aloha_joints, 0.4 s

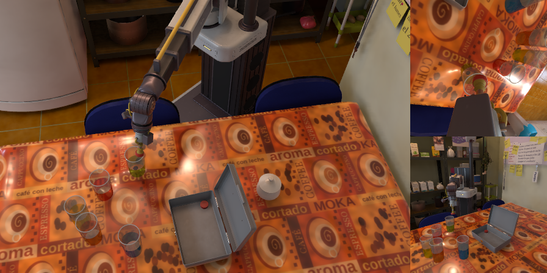R joints -26 91 94 93 0 -69 -73, 712 328 168, 33 17 -93, 92 13 36, 0. Torso joints 615. Camera 1160 1041 1378, -44 -40 -81, -70 72 2
[-0.459, 1.593, 0.094, 0.093, 0.006, -1.210, -1.278, 0.00, 0.615]

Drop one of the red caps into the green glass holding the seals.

[-0.412, 1.578, 0.088, 0.088, 0.002, -1.227, -1.329, 0.00, 0.615]
